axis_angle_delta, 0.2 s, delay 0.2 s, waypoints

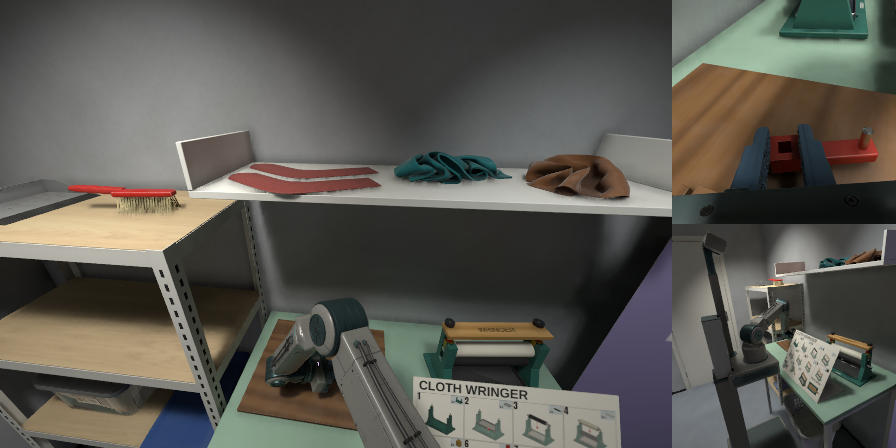R 537 189 44, 36 -84 -40, -92 -39 0, 23. Base. Camera 16 161 808, 90 10 -42, 11 -99 0

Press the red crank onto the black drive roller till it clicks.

position: 0.8 0.4 8.6; rotation: 0.86 0.09 0.50 18.0; gripper: 0.0
